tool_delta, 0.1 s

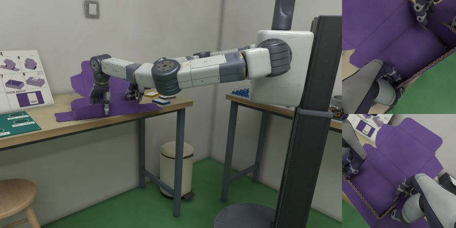R -168 318 1188, -26 97 0, -75 -21 63, 32, tips 14 23 124, 21 69 126, 4 69 126, -12 70 122, -28 72 109. L -273 349 1062, 16 94 -31, 43 -35 -83, 0, tips 15 -41 121, 21 -55 122, 5 -57 122, -12 -63 120, -28 -59 109. Camera 1186, 1 31 95, 100 -3 0

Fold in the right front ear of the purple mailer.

R517508506502508484497t500503500i500500500m500500500l500500500 L499500513498500500501t502482492i500507498m499501499r500499500l501500500
